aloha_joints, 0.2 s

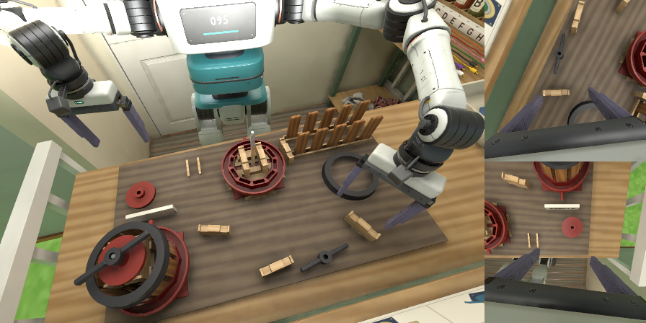R joints 119 64 -103 113 -73 97 -132, 399 -301 219, 0 0 -100, 0 -100 0, 128. L joints 104 39 -115 58 -65 73 -35, 622 323 129, 12 -15 -98, -75 -66 1, 116. Torso joints 379. Base. Camera 797 26 664, -54 0 -84, 8 100 -5
[1.813, 0.679, -2.006, 1.004, -1.138, 1.280, -0.606, 0.91, 2.082, 1.111, -1.805, 1.964, -1.279, 1.693, -2.295, 1.00, 0.379, 0.000, 0.000, 0.000]

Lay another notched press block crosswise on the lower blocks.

[1.713, 0.599, -1.971, 0.780, -1.114, 1.294, -0.830, 0.91, 2.082, 1.110, -1.805, 1.963, -1.278, 1.693, -2.296, 1.00, 0.379, 0.000, 0.000, 0.000]
